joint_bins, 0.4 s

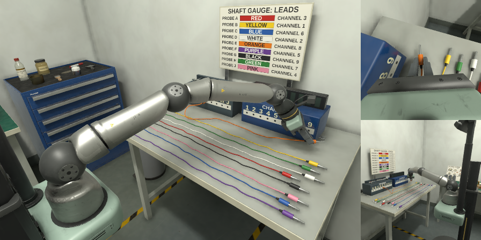R joints 8 73 -52 42 29 45 35, 757 -417 54, 28 -56 -78, -91 -42 -2, 12. Torso joints 410. Base. Camera -68 -597 557, 60 64 -47, 70 -71 -7

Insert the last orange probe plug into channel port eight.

137 95 166 162 133 106 45 0 128 128 128 128
